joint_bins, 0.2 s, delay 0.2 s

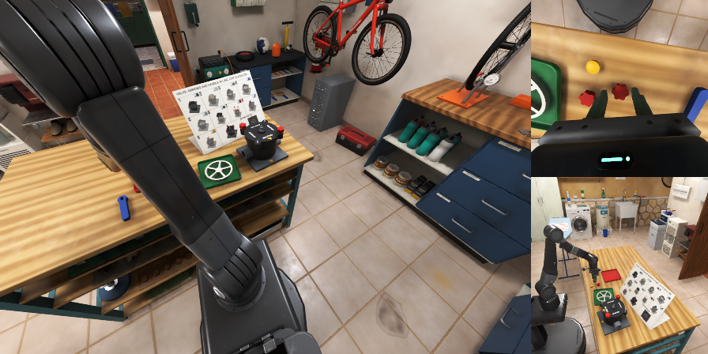R joints -34 28 103 0 49 11, 430 167 36, 1 0 -100, -38 92 0, 44. Torso joints 386. Base. Camera -95 -27 586, 62 -24 -74, -36 -93 0

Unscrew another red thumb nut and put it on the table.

146 118 127 127 138 167 101 128 128 128 128
